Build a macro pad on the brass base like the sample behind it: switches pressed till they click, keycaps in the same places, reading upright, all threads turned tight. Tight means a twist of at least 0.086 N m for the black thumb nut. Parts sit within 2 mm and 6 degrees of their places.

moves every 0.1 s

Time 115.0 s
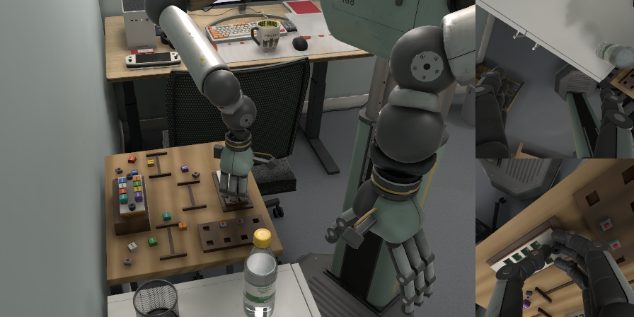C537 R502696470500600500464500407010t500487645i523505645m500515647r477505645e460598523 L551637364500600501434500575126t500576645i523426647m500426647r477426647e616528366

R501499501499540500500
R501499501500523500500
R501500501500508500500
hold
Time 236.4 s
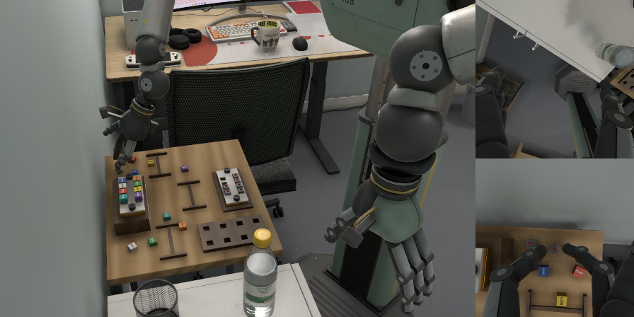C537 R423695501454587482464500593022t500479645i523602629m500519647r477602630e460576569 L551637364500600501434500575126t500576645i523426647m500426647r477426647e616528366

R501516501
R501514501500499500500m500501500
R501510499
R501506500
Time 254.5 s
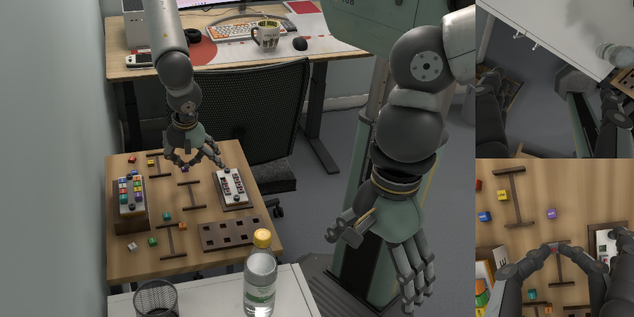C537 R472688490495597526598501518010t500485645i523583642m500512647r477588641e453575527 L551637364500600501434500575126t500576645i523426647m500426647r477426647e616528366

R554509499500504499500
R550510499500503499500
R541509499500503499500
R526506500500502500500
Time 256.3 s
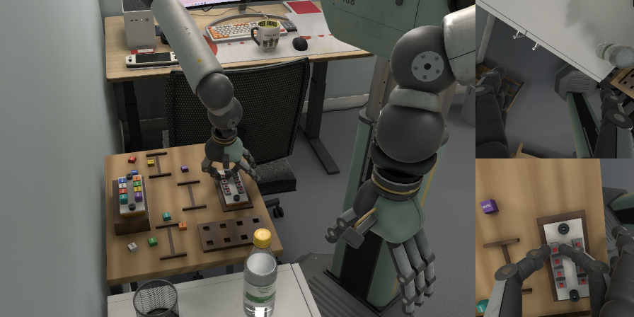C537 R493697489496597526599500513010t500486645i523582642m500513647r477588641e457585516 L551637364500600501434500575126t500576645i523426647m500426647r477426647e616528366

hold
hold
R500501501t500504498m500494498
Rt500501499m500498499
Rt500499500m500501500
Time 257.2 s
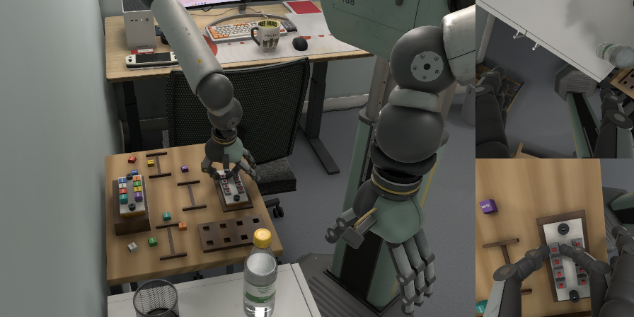C537 R493697489497597526599500513012t500484645i523582642m500514646r477588641e457586516 L551637364500600501434500575126t500576645i523426647m500426647r477426647e616528366

Rt500497500m500504501
hold
Rt500499500m500504501
Rm500504501
Rm500505502
hold
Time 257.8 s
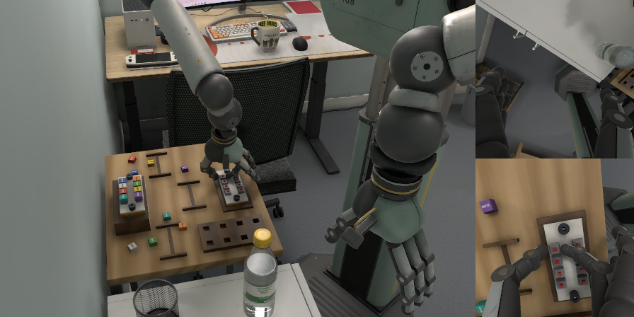C537 R493697489497597526599500513016t500481645i523582642m500515646r477588641e457586516 L551637364500600501434500575126t500576645i523426647m500426647r477426647e616528366

R501499501
R501491502m500505502
R502484502
R509485503i500508496m500500499r500506496e498487494
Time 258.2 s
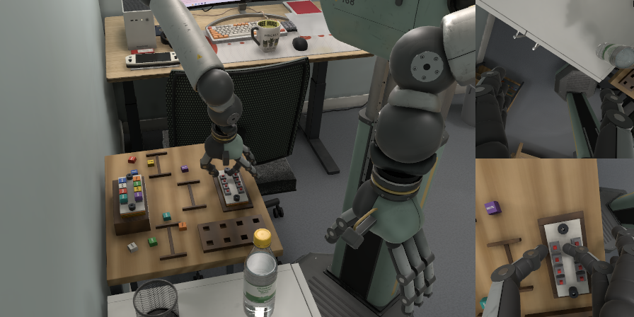C537 R493694489497597526599500513021t500481645i523582642m500519647r477588641e456584517 L551637364500600501434500575126t500576645i523426647m500426647r477426647e616528366

R518491505i500511493m500498499r500509493e500487486
R521496505i500512492r500509493e503496485
R519500505i500511493r500509493e503503490
R511501504r500507494
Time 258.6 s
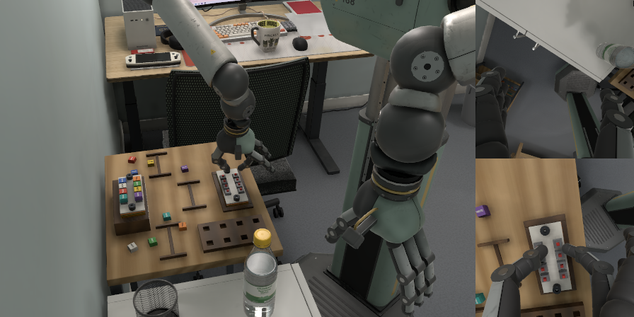C537 R501692491497597526599500513019t500481645i523595635m500518647r477597634e457582512 L551637364500600501434500575126t500576645i523426647m500426647r477426647e616528366

Ri500506496r500505496
Ri500504497r500502498
R501500501r500503497
R499500502499499500500t500502500m500498500r500502498
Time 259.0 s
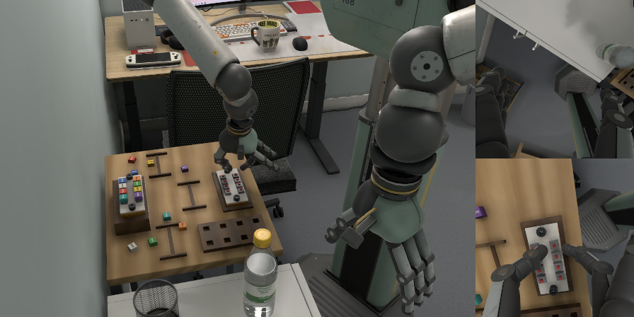C537 R501692491497597526599500513019t500481645i523601631m500518647r477601631e457582511 L551637364500600501434500575126t500576645i523426647m500426647r477426647e616528366

R491499508493497499500t500505500m500495500
R483499515487495497500
R477498520483493496500t500505500m500495500
R477498520483493497500t500505500m500495500
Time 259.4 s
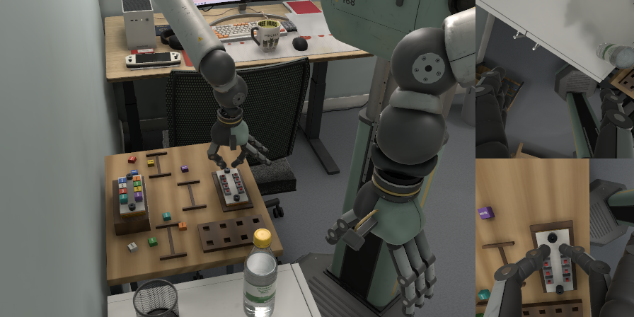C537 R495692496499599510598499520010t500485645i523601631m500513647r477600631e453578533 L551637364500600501434499575126t500576645i523426647m500426647r477426647e616528366

R486498512489496498500t500505500m500495500
R495499504t500505500m500495500
R500499499499499500500t500505500m500495500
Rt500503500m500497500
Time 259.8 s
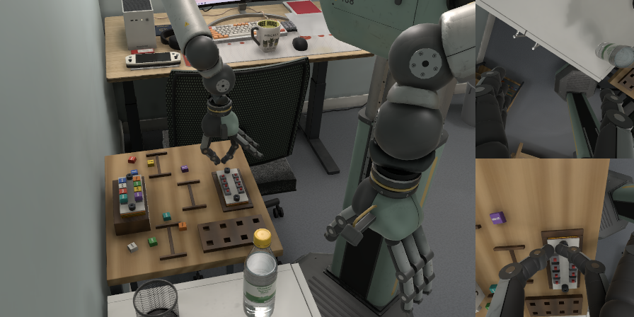C537 R491691499501600500597500524000t500491645i523601631m500507647r477600631e454577548 L551637364500600501434500575126t500576645i523426647m500426647r477426647e616528366

Rt500508497i500501499m500489495r500501499
Rt500517491i500498502m500474485r500499501
Rt500520489i500493505m500470481r500494505
R502500502t500514493i500491507m500479489r500491507
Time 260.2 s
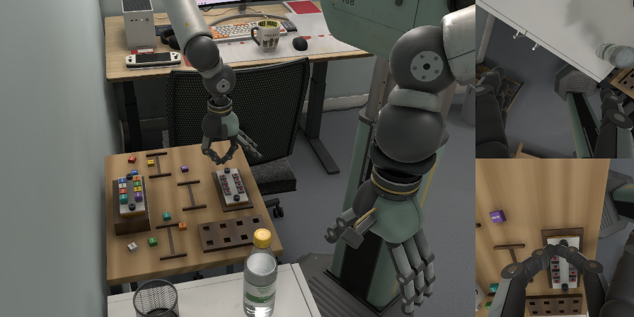C537 R491691498500600500597500524000t500493644i523598633m500505646r477598633e454577548 L551637364500600501434500575126t500576645i523426647m500426647r477426647e616528366

Rt500506497i500491507m500490495
Rt500501499i500494504m500497499r500491506
R501499501t500500499i500500499m500498499r500498501
Ri500504497r500502498
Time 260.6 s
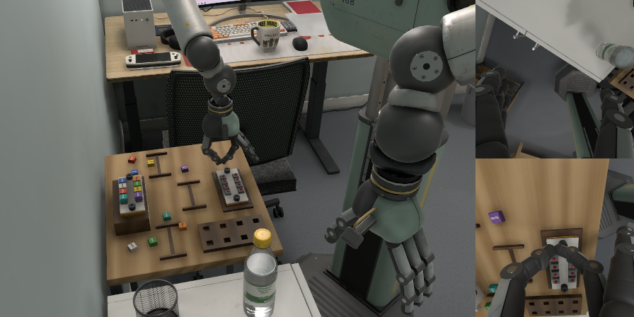C537 R491691499500600500597500524000t500492644i523588641m500506646r477588641e454577548 L551637364500600501434500575126t500576645i523426647m500426647r477426647e616528366

Ri500503498r500503498
R501501497i500499500r500501499
R503502490500501501500i500499500e500509489
R505502482r500500499e500512481
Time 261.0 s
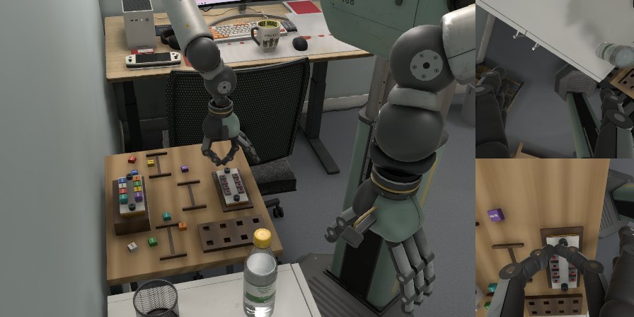C537 R492692497500600500597500524000t500491644i523589639m500506646r477590639e454578546 L551637364500600501434500575126t500576645i523426647m500426647r477426647e616528366

R507501474r500500499
R508500468
R509499465
R508499467r500501500
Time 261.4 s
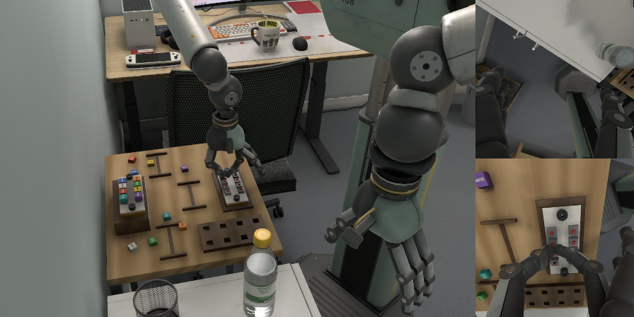C537 R495692484500600500597500523000t500491644i523590638m500506646r477590638e454582532 L551637364500600501434500575126t500576645i523426647m500426647r477426647e616528366

R507499473
R504501483
R502503494i500501500
R501506500
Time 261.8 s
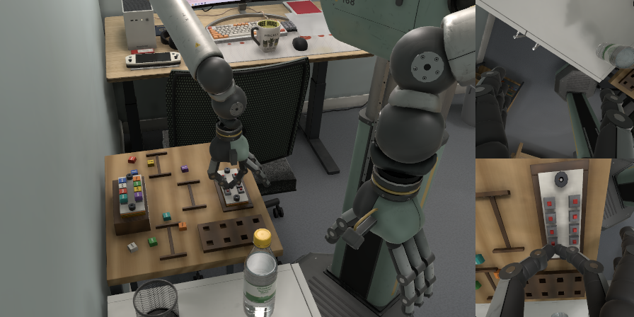C537 R497693475500600500597500523000t500491644i523591638m500506646r477591638e455583523 L551637364500600501434500575126t500576645i523426647m500426647r477426647e616528366

R500510502
R500511502
R501511501
R501511501t500504499i500502499m500492497r500502499
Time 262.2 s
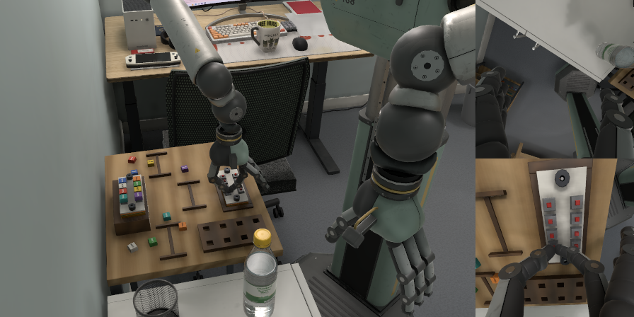C537 R497696475499600500597501523000t500491644i523591638m500507646r477591638e455585523 L551637364500600501434500575126t500576645i523426647m500426647r477426647e616528366

Ri500503498m500492497r500503498
R501504502t500505499i500504497r500503498
R501494501i500505496r500503498
R500488503t500505499m500491497e498491501
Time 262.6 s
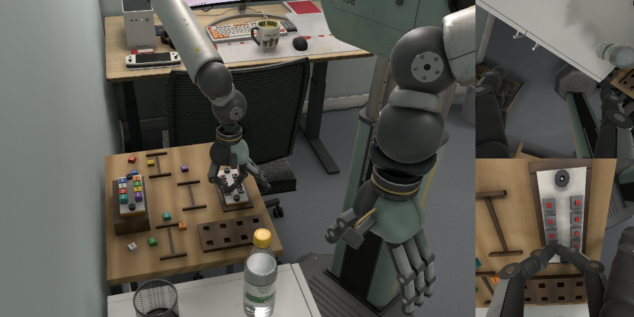C537 R497695475500600500597500523000t500493643i523594637m500504645r477594636e455585523 L551638364500600501434500575126t500576645i523426647m500426647r477426647e616528366

R499489507t500505499e497489504
R499493511t500506499m500492497e498494508
R499497514t500507498m500490496
R498500511t500507497i500501499m500488494
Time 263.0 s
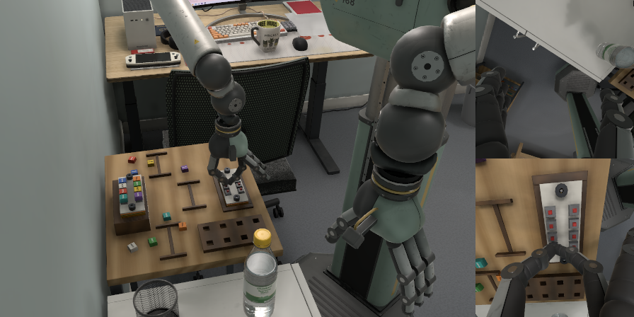C537 R496692479500600500597500523000t500493645i523597634m500506647r477596635e454582527 L551637364500600501434500575126t500576645i523426647m500426647r477426647e616528366

R499504506t500508496m500486493r500499500
R500507502t500509496i500499500m500485493r500499501
R500510501t500509495m500484492r500498501
R501511501t500503498i500496503m500493497r500493504
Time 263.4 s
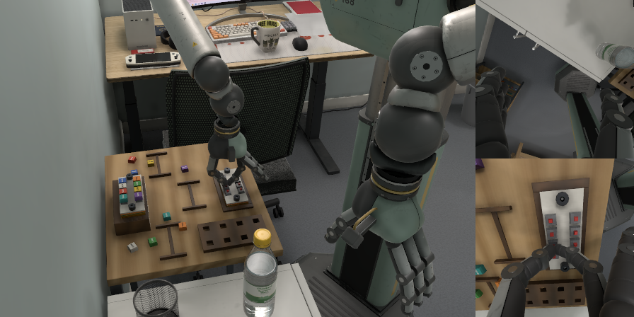C537 R495695480500600500597500523000t500494644i523593637m500506647r477595635e454584528 L551637364500600501434500575126t500576645i523426647m500426647r477426647e616528366

R502511501t500501499i500499500m500496498r500495503
R502512501t500502499i500503498m500494497r500497502
Ri500506495r500502499
R501505501i500508494r500504498
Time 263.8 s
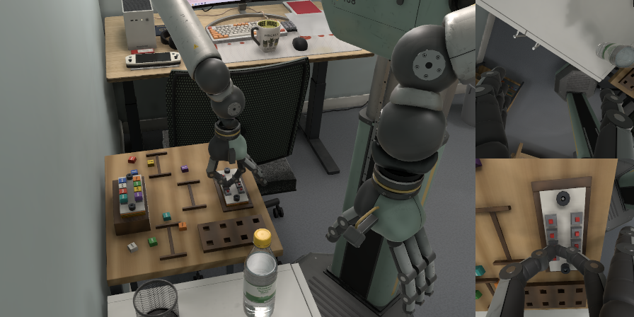C537 R496696480499600500597501523000t500494642i523592638m500505645r477590638e455584528 L551637364500600501434500575126t500576645i523426647m500426647r477426647e616528366

R501495501m500493498r500504497
R501489504t500503501r500503498
R500489507t500504500i500503497m500492497r500502498
R499493511t500505499m500490496
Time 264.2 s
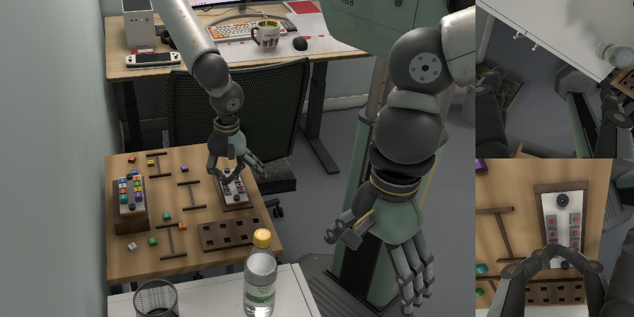C537 R495693481500600500597500523000t500493644i523597634m500506646r477595636e454583530 L550637364500600501434500575126t500576645i523426647m500426647r477426647e616528366

R498497513t500506498i500501499m500488495r500500499
R498501511t500507497m500487494r500499501
R499504505t500508497i500503498m500485493
R500507502t500509496m500484492r500498502
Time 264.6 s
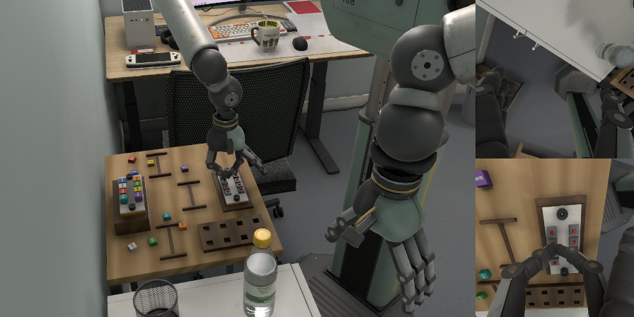C537 R494693485500600500597500523000t500494644i523595636m500506647r477595635e454582534 L551637364500600501434500575126t500576645i523426647m500426647r477426647e616528366

R501510501t500506497i500499501m500488494r500494504
R501511500t500501499i500496503m500495498r500494504
R502512501t500504497i500498502m500489494r500496502
R502512501t500507496m500482490e501505495
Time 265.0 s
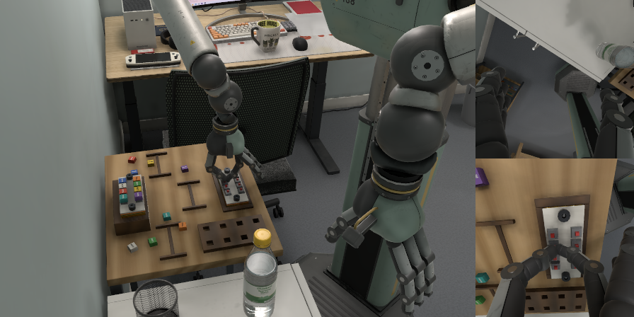C537 R494696485499600500597501523000t500495642i523594637m500507647r477589639e454584534 L551637364500600501434500575126t500576645i523426647m500426647r477426647e616528366

Rt500504499i500502499m500488494r500501499
R501506501t500502501i500503497m500491497r500504498
R501495501i500504497r500505497
R501490503t500502501i500502498m500490497r500505497
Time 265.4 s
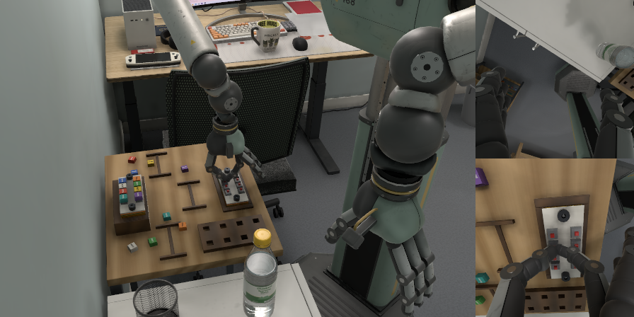C537 R494695485500600500597500523000t500495643i523596635m500507647r477592637e454583533 L551638364500600501434500575126t500576645i523426647m500426647r477426647e616529366

R500490507t500504500i500499500m500490496
R499493511t500505499i500499500m500488495
R498497513t500506498i500499501m500487494r500499500
R498500511t500506497i500499501m500485492r500499500
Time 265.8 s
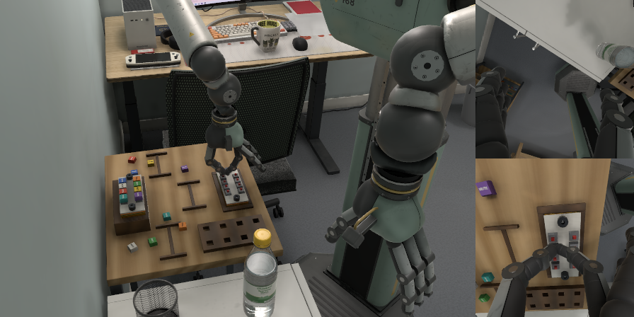C537 R494692489500600500597500523000t500495644i523595635m500507647r477595636e454581538 L551637364500600501434500575126t500576645i523426647m500426647r477426647e616528366

R499504506t500507497i500498502m500484492r500499501
R500507501t500508496i500497502m500482491r500499501
R501510500t500505497i500494504m500486493r500494504
R501511501t500499500i500493504m500494497
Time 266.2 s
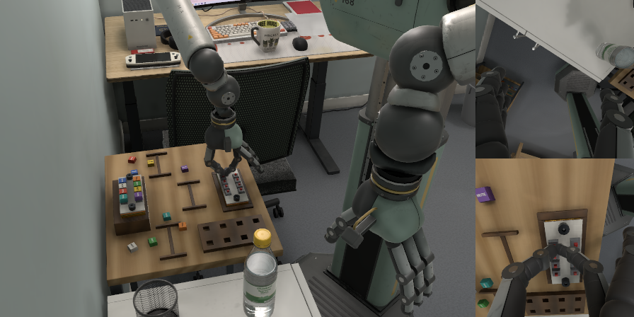C537 R493695490500600500597500523000t500496643i523592637m500507647r477592637e454583539 L551637364500600501434500575126t500576645i523426647m500426647r477426647e616528366

R502512502t500503498i500496503m500488494
R502512502t500507497i500499501m500481490r500499501
R502512502t500503500i500502499m500487494r500501499
R501506502t500501501i500504497m500490496r500504498
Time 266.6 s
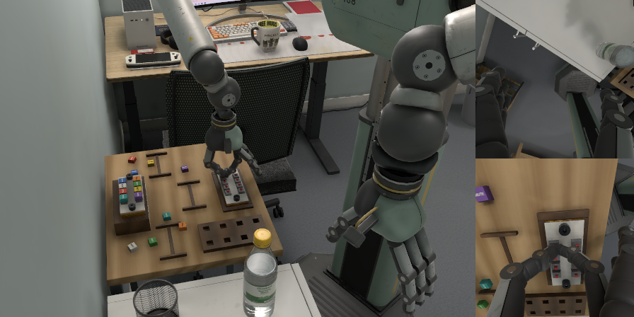C537 R493696490499600499597501523000t500496641i523589640m500508647r477589639e454583539 L551637364500600501434500575126t500576645i523426647m500426647r477426647e616528366

R501496502i500505496r500505497
R501489505t500502501i500505497r500505497
R499487511i500504497m500490496r500504497e498488511
R498490518500499499500t500504500i500501499m500488495r500504497
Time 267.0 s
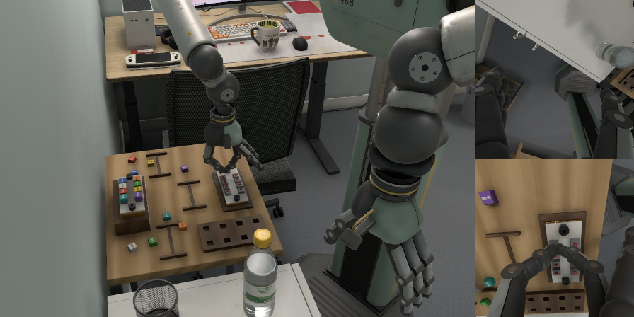C537 R493692492500600500597500523000t500495643i523596635m500507647r477595636e454581542 L550637364500600501434500575126t500576645i523426647m500426647r477426647e616528366

R498495522t500505499i500502498m500486494
R498499519500500500500t500506498i500504497m500485493
R498500510t500507497m500484492
Rt500507497i500504497m500482491
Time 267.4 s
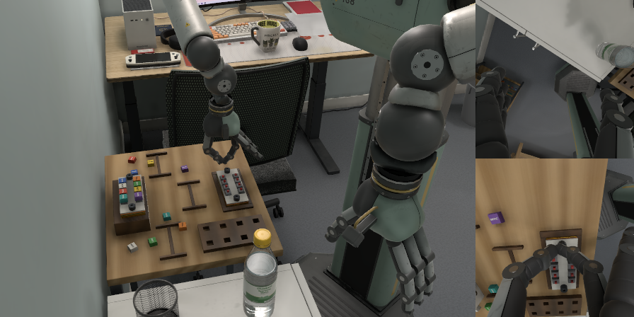C537 R492691499500600500597500524000t500496644i523595635m500507648r477597634e454579550 L551637364500600501434500575126t500576645i523426647m500426647r477426647e616528366

Rt500505498i500498501m500486493r500496503
Rt500499500i500496503m500494497r500495504
Ri500498502r500497502
Ri500498501
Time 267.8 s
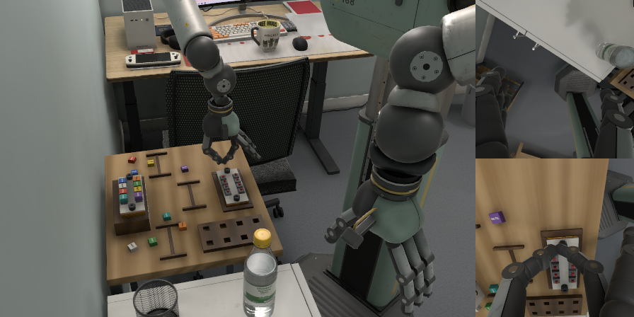C537 R491691499500600500597500524000t500494644i523594637m500508648r477594637e454579550 L551637364500600501434500575126t500576645i523426647m500426647r477426647e616528366

R501500500i500500499m500494497r500501499
R501500499t500500499i500502498
Rr500505496
hold
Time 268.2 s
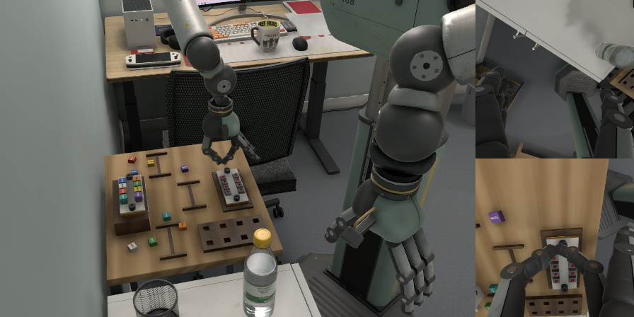C537 R491691498500600500597500524000t500494643i523590639m500507647r477591638e454579549 L551637364500600501434500575126t500576645i523426647m500426647r477426647e616528366

hold
R488500504500510500500i500504497m500496498
R474500507500521500500t500496501m500501499
R460501510499532500500t500488502i500510492m500510500r500511491
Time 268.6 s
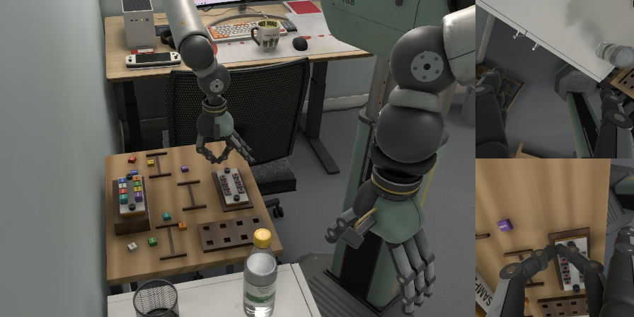C537 R486692500500600500600500509000t500493643i523591639m500508647r477591638e455578553 L551637364500600501434500575126t500576645i523426647m500426647r477426647e616528366

R452502512499539500500t500483501i500508493m500515500r500510492
R447502514500543500500t500485501i500508494m500514500e505492521
R446501513500544500500t500491500m500508500r500506494
R446501513500544501500r500504496
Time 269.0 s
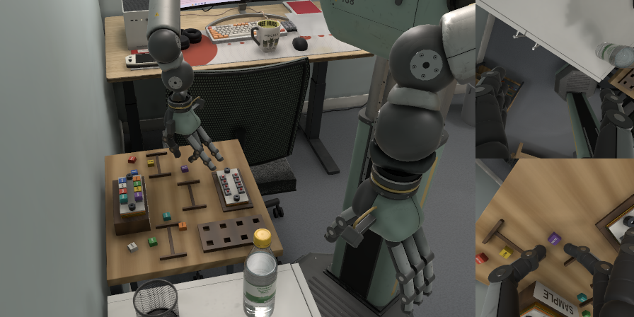C537 R463693505501600500586499449026t500478645i523597634m500521647r477600632e458575564 L551637364500600501434500575126t500576645i523426647m500426647r477426647e616528366

R448501513500543501500i500504497
R455501511500537500500i500504496r500502498
R466500509500528500500i500504496
R482500505500516501500i500503497
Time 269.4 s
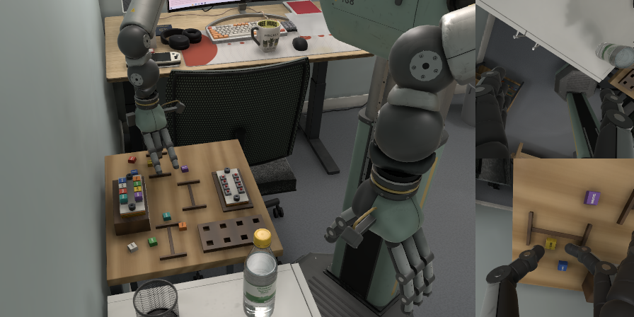C537 R444693509501600500546500411028t500476644i523601631m500522647r477599633e459575566 L551637364500600501434500575126t500576645i523426647m500426647r477426647e616528366

R495499502t500501501m500499500
R501499500r500503498
Rt500501500
Rr500504496
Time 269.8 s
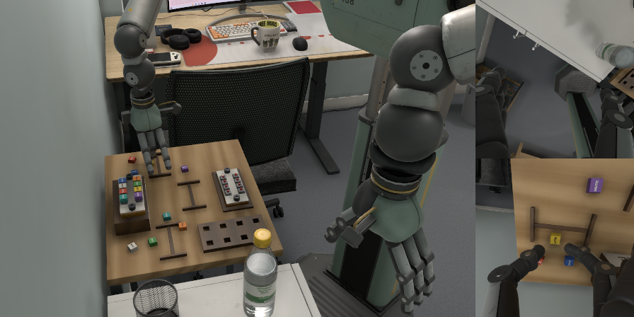C537 R442693510500600500542500409027t500477645i523602629m500521647r477600632e459575566 L551637364500600501434500575126t500576645i523426647m500426647r477426647e616528366

hold
hold
hold
R501499499
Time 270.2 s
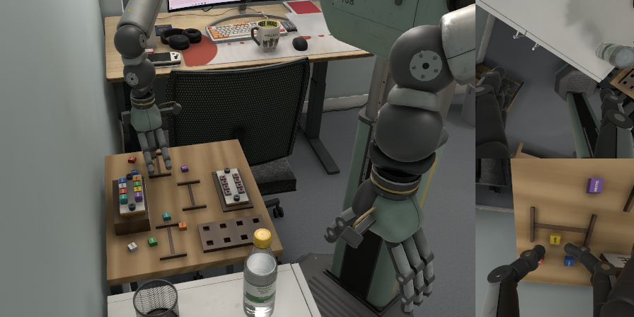C537 R442694510500600500542500409026t500477645i523602629m500521647r477602629e459575566 L551637364500600501434500575126t500576645i523426647m500426647r477426647e616528366

hold
R501499500
hold
R501504501
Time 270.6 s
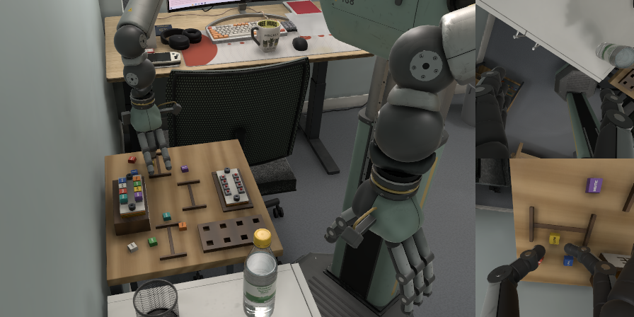C537 R442694509500600500542500409026t500477645i523602629m500521647r477602629e458576566 L551637364500600501434500575126t500576645i523426647m500426647r477426647e616528366

R501511501500499500500
R501515500500498499500e497505490
R501514500e497504490
R501511500
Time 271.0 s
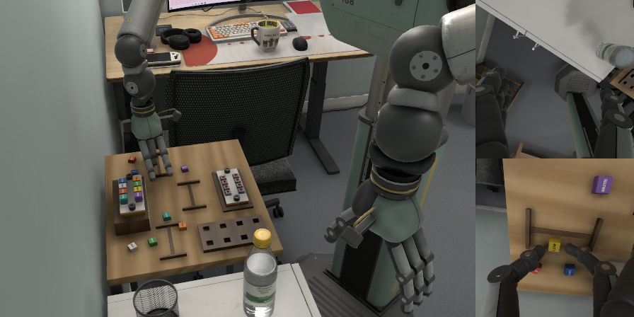C537 R442700509501600500544500410026t500477645i523602629m500521647r477602629e458577563 L551637364500600501434500575126t500576645i523426647m500426647r477426647e616528366

R501507501
R501503501
hold
hold
R501500500
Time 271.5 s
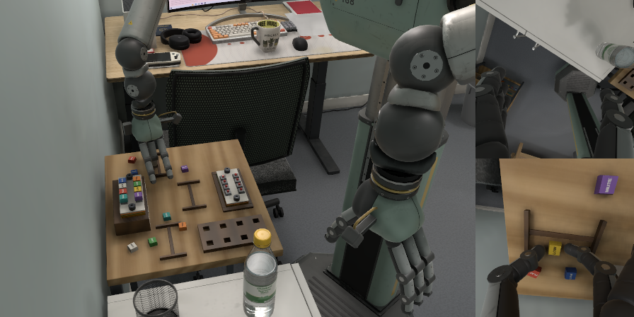C537 R442701509501600500544500410026t500477645i523602629m500521647r477602629e458578562 L551637364500600501434500575126t500576645i523426647m500426647r477426647e616528366

hold
Rt500503500m500496500
Rt500504500m500495500
R500499500t500504500
Rt500504500m500495500
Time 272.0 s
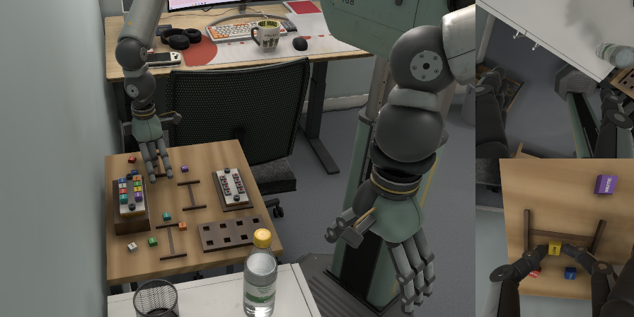C537 R442701509501600500544500410019t500480645i523602629m500517647r477602629e458578562 L551637364500600501434500575126t500576645i523426647m500426647r477426647e616528366

Rt500504500m500495500
Rt500504500m500495500
Rt500501500m500498499
Rt500503499i500498502m500493497r500498502
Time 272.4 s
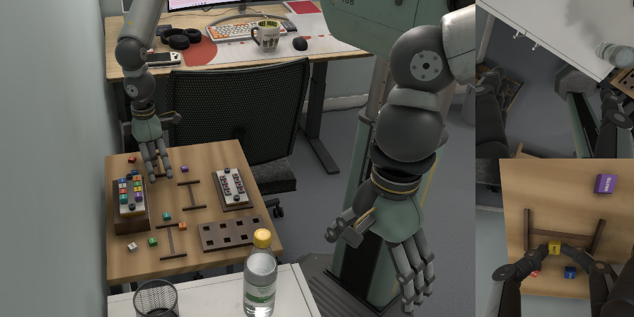C537 R442701509501600500544500410015t500482645i523602629m500515647r477602629e458578562 L551637364500600501434500575126t500576645i523426647m500426647r477426647e616528366

Rt500504498i500494505m500491496r500495504
Rt500506498m500491497r500494505
Ri500494505r500494505
Ri500494505r500494505
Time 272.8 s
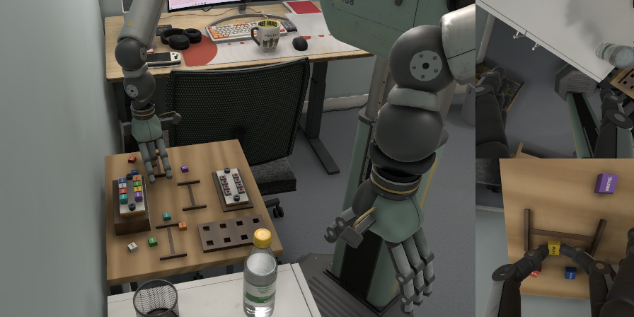C537 R442701509501600500544500410013t500483645i523596634m500513646r477596634e458578562 L551637364500600501434500575126t500576645i523426647m500426647r477426647e616528366

Ri500493505r500493505
R502494500i500493505r500493504
R502486500i500494504r500493504
R508482497i500495503r500493504
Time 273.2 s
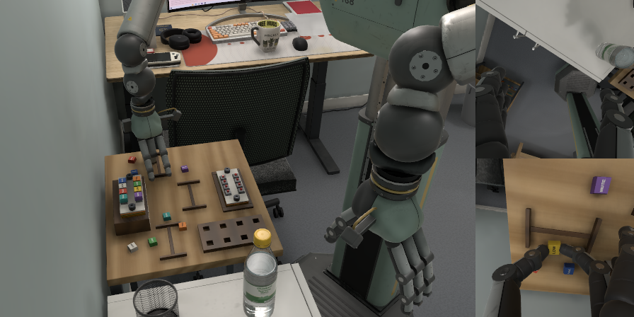C537 R442698509501600500544500410013t500483645i523589640m500514647r477588639e458577563 L551637364500600501434500575126t500576645i523426647m500426647r477426647e616528366

R520484492500498500500
R530489487500488501500i500497501r500495503
R534494486500472501500i500497501
R538496484500462500500i500497502e495499485
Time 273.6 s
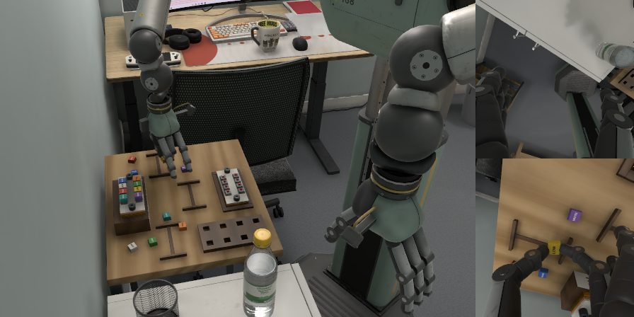C537 R455694504500600500567500426013t500483645i523584642m500514647r477583643e458576563 L551637364500600501434500575126t500576645i523426647m500426647r477426647e616528366

R543496481500463500500e494501479
R547496479500466500500e493502475
R549497480501466500500
R548496479500466500500
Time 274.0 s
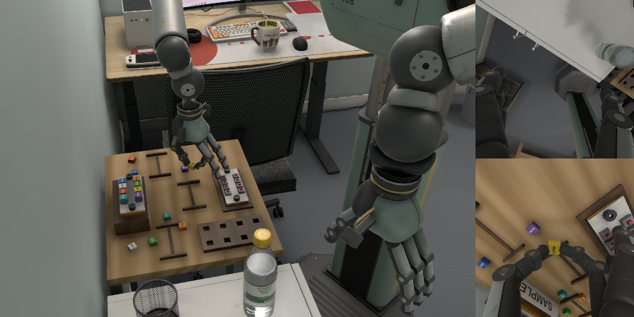C537 R475692495500600500595500470013t500483645i523583643m500514647r477582643e455577553 L551637364500600501434500575126t500576645i523426647m500426647r477426647e616528366

R548497480500467499500i500501499
R549497480500467499500
R548496480500467500500e498506451
R543496481500470500500i500499500
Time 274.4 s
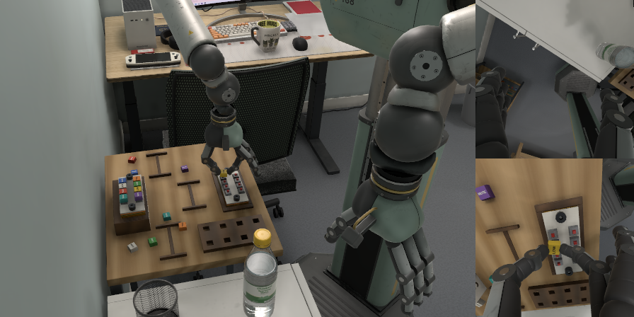C537 R496691486500600500598500520013t500483645i523584642m500514647r477582643e453580536 L551637364500600501434500575126t500576645i523426647m500426647r477426647e616528366

R535497484500475500500
R524498490500484500500
R511499497500493500500
hold
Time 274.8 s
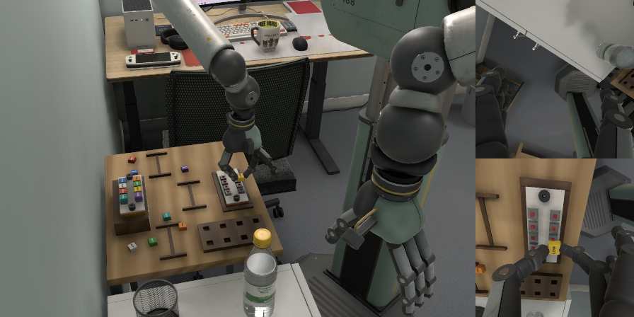C537 R504690482500600500592500539013t500483645i523582643m500514647r477582643e454582524 L551637364500600501434500575126t500576645i523426647m500426647r477426647e616528366

R500500502
hold
hold
hold
